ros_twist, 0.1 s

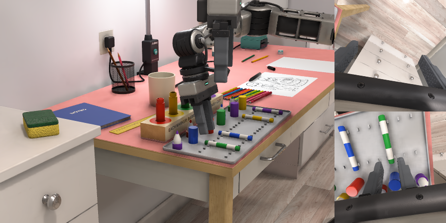R 441 2 800, -22 8 -97, 33 94 0, 26. L 376 322 1022, 0 0 -100, 0 100 0, 110. Base. Camera 306 1178 1212, 18 -94 -30, -98 -19 -1

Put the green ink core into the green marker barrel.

right_twist: {linear: {x: -0.004, y: 0.004, z: -0.072}, angular: {x: 0.11, y: 0.28, z: -0.01}}
right_gripper: {position: 0.026}
left_twist: {linear: {x: 0.000, y: 0.000, z: 0.000}, angular: {x: 0.00, y: 0.00, z: 0.00}}
left_gripper: {position: 0.110}
cmd_vel: {linear: {x: 0.000, y: 0.000}, angular: {z: 0.00}}
